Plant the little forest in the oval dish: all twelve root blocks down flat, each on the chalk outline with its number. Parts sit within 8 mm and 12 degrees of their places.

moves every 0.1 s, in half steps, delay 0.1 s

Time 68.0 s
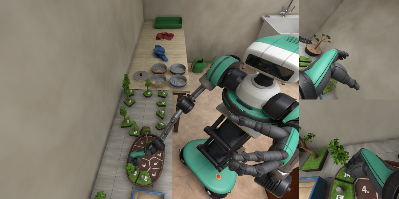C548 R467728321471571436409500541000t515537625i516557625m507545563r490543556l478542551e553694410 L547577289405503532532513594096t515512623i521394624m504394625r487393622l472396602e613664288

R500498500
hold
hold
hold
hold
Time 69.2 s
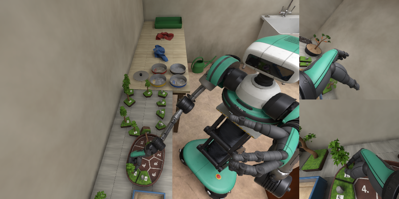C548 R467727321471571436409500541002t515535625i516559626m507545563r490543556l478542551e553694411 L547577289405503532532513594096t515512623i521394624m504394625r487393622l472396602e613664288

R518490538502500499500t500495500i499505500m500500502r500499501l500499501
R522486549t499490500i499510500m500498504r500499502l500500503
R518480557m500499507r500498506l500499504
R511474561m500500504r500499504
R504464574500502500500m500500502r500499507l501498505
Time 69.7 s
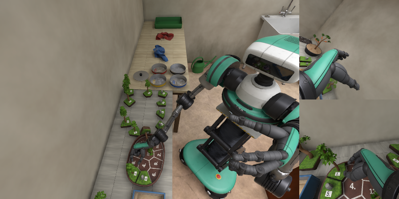C548 R471724331471572437409500541014t515526625i515568626m507543567r490542559l478541554e555699422 L547577289405503532532513594096t515512623i521394624m504394625r487393622l472396602e613664288

R501458588500504500500m499500502r500499505l501498503e498498578
R496454595r500499503l501499503e495490582
R492452596500502500500m500500502r500500501e497486581
R492454596m500500502r500500501l500500501e500482579
R490456597499502498500m500500502l500500501e502478578
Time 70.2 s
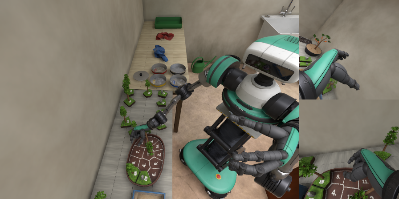C548 R471711357469572438410500544017t515524625i515570626m506543571r490540565l479539559e555698443 L547577289405503532532513594096t515512623i521394624m504394625r487393622l472396602e613664288

R488458598m500500502e505472576
R487460599500502500500m500500502e508468577
R485464600500502500500m500501502e512464574
R486470601502502499500e516462574
R488470600500504500500e522460573
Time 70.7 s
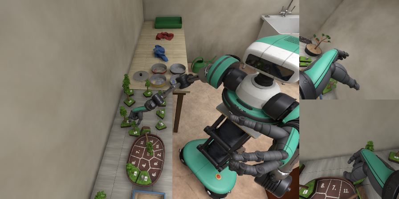C548 R467701385469572438411500546017t515524625i515570626m506543574r490540566l479539560e558691464 L547577289405503532532513594096t515512623i521394624m504394625r487393622l472396602e613664288

R490474601e528462567
R491478603500502500500
R494484604500504500500
R497490604500504500500
R498494606500506500500
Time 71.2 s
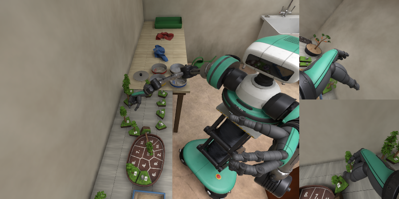C548 R465695410467572439412500548018t515524625i515570626m506544574r490540566l479539560e567682482 L547577289405503532532513594096t515512623i521394624m504394625r487393622l472396602e613664288

R501498607500506500500
R502504606502506499500
R504508605500506500500
R505512606500506500500e547506512
R507518605500506500500e544502511
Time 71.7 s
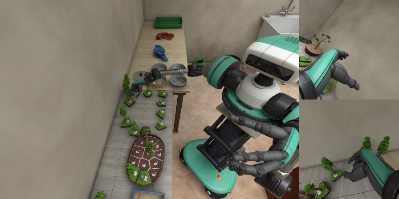C548 R466696442464571440415501552018t515524625i515570626m506544574r490540566l479539560e580684487 L547577289405503532532513594096t515512623i521394624m504394625r487393622l472396602e613664288

R507522603500506500500e538502510
R506528601500508500500e534504506
R504532600500508500500
R500534598501506502500
R497542597
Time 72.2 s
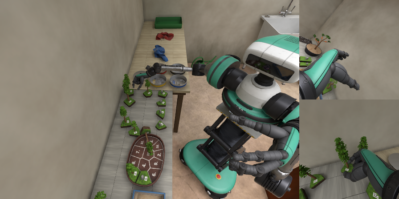C548 R468702467461571442418501557018t515524625i515570626m506544574r490540566l479539560e590684489 L547577289405503532532513594096t515512623i521394624m504394625r487393622l472396602e613663288

R489546595500504500500
R480550591
R470556583
R462560576
R454558564
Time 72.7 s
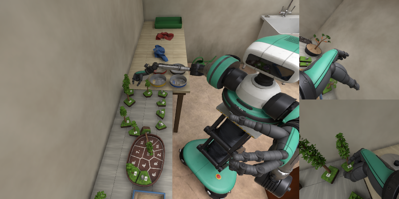C548 R463717494459571443419501559018t515524625i515570626m506544574r490540566l479539560e587684489 L547577289405503532532513594096t515512623i521394624m504394625r487393622l472396602e613664288

R454552548
R461538525
R474522506503500501500
R487508498
hold
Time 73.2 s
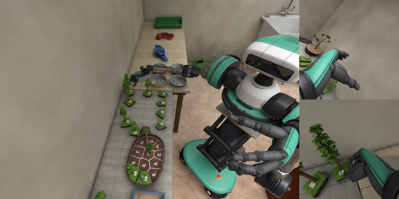C548 R453728503459571443419501558018t515524625i515570626m506544574r490540566l479539560e570683483 L547577289405503532532513594096t515512623i521394624m504394625r487393622l472396602e613663288

hold
R500500500
hold
hold
R494500494
R487504487t500503500i500496500
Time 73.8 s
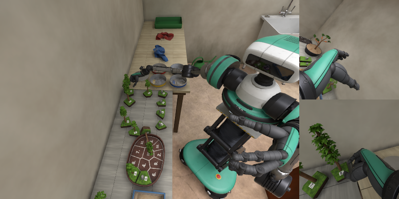C548 R453728503459572443419500559018t515524625i515570626m506544574r490540566l479539560e569682483 L547577289405503532532513594096t515512623i521394624m504394625r487393622l472396602e613664288

R477508474t500506499i500494499m500500499r500500499l500500499
R472512465t500503500i500497500m499500500r499500500l501500500
R475510470m499500500r499500500
R483508480t500499500i500501500m500500501r500500501
hold
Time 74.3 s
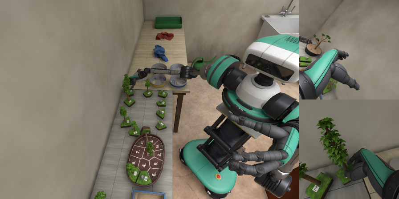C548 R448730497459572443419500558012t515528625i515566626m506544574r490540566l479539559e565683479 L547577289405503532532513594096t515512623i521394624m504394625r487393622l472396602e613664288

R498500497
hold
Rt500506500i500495500
hold
Ri500495500
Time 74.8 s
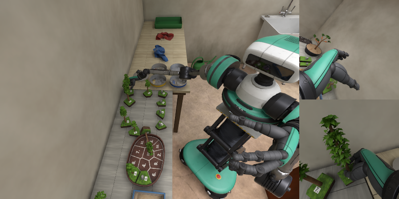C548 R446731495459572443419500559009t515530625i515564625m506544575r490540567l479539560e564683478 L547577289405503532532513594096t515512623i521394624m504394625r487393622l472396602e613664288

Ri500495500
Rt500499500i501495500
Ri501495500
Ri501494500
Rt500505499i500496499m500500499r500500499
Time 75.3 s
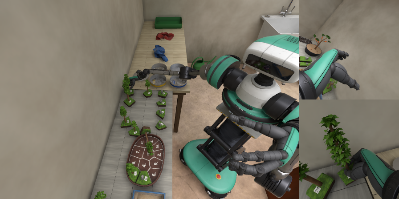C548 R447731495459572443419500559004t515532625i516558626m506544575r490540567l479539560e564683478 L547577289405503532532513594096t515512623i521394624m504394625r487393622l472396602e613664288

Rt501511497i501493496m500500497r500500497l500500498
Rt501515496i502490495l500500497
Rt501513496m500500497r500500497l501500497
Ri502489496m500500497r500500497l501501497
Rm500500497r500500497
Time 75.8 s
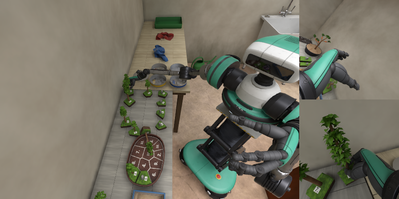C548 R446731495459572443419500559001t515534624i517557625m506544571r490540563l479539557e564683478 L547577289405503532532513594096t515512623i521394624m504394625r487393622l472396602e613664288

Rt501511497m500500497r500500497l500500498
Rm500500497r500500497l500500498
hold
R503496501m500500497r500501497l500501498
R504488500
R507478496m500500497e520494518
